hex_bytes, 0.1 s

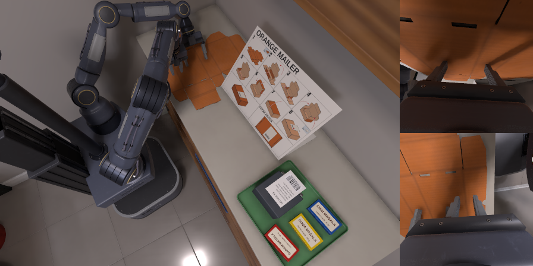R -154 808 670, 0 100 0, -92 0 -38, 31. L -69 847 762, 24 78 -58, 92 0 39, 90. Base. Camera 865, -6 91 40, 100 6 0

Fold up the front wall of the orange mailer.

800800800800800800B858008008008008008002E9800800800
